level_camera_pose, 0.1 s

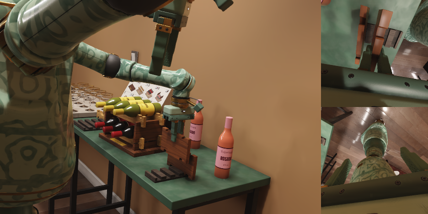R 6 44 619, -13 99 9, -16 7 -98, 110. L 90 347 1154, 0 100 0, -83 0 -55, 14. Base. Camera 495, 2 20 98, 100 -9 0
R502511405487599509484507402110 L523587539500600500417500445014 B500500500

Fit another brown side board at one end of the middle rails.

L523584539500600500417500445000
